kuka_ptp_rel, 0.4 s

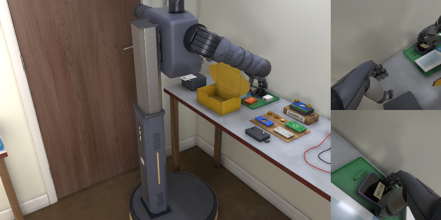R joints 61 6 -95 68 28 -55 72, 593 60 23, 1 0 -100, 98 21 1, 83, tips 15 -2 124, 21 95 125, 4 96 125, -12 96 122, -28 97 106. L joints 8 89 -36 133 35 -48 75, 408 325 161, 1 -13 -99, -99 -12 0, 40, tips 15 -19 124, 21 -74 125, 4 -74 125, -12 -75 122, -28 -77 109. Torso joints 777. Base. Camera -637 -1386 911, 35 80 -48, 91 -42 -4

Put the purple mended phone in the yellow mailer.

R: PTP_REL {A1 -0.08, A2 -0.18, A3 0.01, A4 -0.31, A5 -0.03, A6 0.13, A7 -0.05}
R: GRIP(73.3)
R: SET_thumb({thumb_x -0.1, thumb_y 5.4, thumb_z -0.5})
R: SET_index({index_x 0.0, index_y -6.0, index_z 0.0})
R: SET_middle({middle_x 0.0, middle_y -4.8, middle_z 0.0})
R: SET_ring({ring_x 0.0, ring_y -4.6, ring_z -0.1})
L: GRIP(39.6)
